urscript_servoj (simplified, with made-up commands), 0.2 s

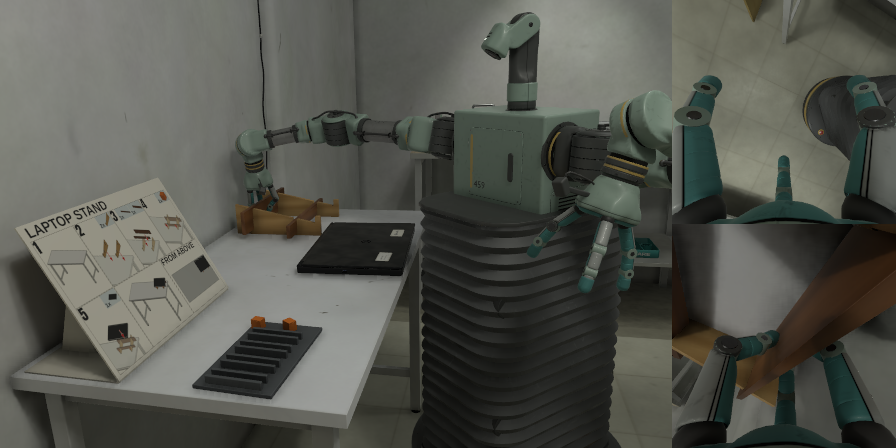R joints 103 73 -121 43 120 -102 47, 341 -782 800, -21 -22 -95, 71 -70 0, 5, tips 0 -14 144, 4 8 143, -4 8 145. L joints 94 98 -70 138 -111 105 -70, 305 388 920, 31 -15 -94, 16 -97 20, 142, tips 0 82 147, 70 -41 147, -71 -41 146. Torso joints 223. Base. Camera 1040 931 1245, -47 -84 -27, -86 50 -5
right: servoj([1.8063, 1.2766, -2.1097, 0.7575, 2.0954, -1.7823, 0.8125])
right: rq_move(246)
right: set_thumb([0.000, -0.014, 0.144])
right: set_index([0.004, 0.008, 0.143])
right: set_middle([-0.004, 0.008, 0.145])
left: servoj([1.6443, 1.7108, -1.2236, 2.4123, -1.9383, 1.8384, -1.2291])
left: rq_move(0)
left: set_thumb([0.000, 0.082, 0.147])
left: set_index([0.070, -0.041, 0.147])
left: set_middle([-0.071, -0.041, 0.146])
set_torso([0.223])
set_base([0.000, 0.000, 0.0000])

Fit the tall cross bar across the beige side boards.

right: servoj([1.7724, 1.2720, -2.1060, 0.7487, 2.0978, -1.7488, 0.7983])
right: rq_move(176)
right: set_thumb([0.000, 0.021, 0.118])
right: set_index([-0.029, -0.017, 0.104])
right: set_middle([0.030, -0.018, 0.101])
left: set_index([0.071, -0.041, 0.147])
set_base([0.000, 0.000, -0.0002])
